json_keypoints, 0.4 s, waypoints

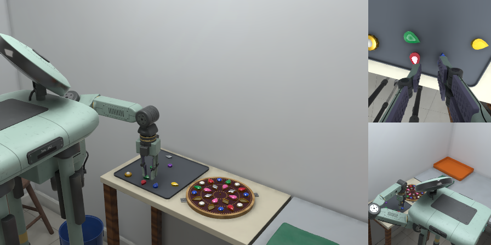R 516 -146 64, 1 -1 -100, 18 -98 1, 27. Base. Camera -656 -950 913, 80 44 -41, 49 -87 2
{"arm": {"points": [515.3, -145.5, 184.0, 511.7, -123.1, 63.8, 520.4, -169.6, 64.2]}, "base": [0.0, 0.0, 0.000]}

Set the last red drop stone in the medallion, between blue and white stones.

{"arm": {"points": [518.7, -115.3, 166.9, 512.8, -92.6, 46.8, 524.3, -138.5, 46.9]}}
